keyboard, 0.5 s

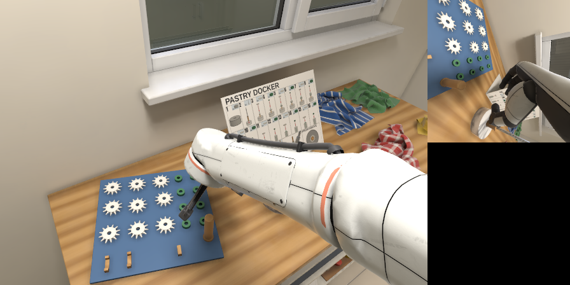R 61 560 503, 54 80 26, -59 13 80, 32, tips 23 30 159, 22 103 161, 9 62 106, -14 57 94, -30 55 85. Base. Camera 725, 3 65 76, 100 -4 0

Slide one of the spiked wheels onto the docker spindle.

> a66 f15 s28 k10 q6 j14 x1
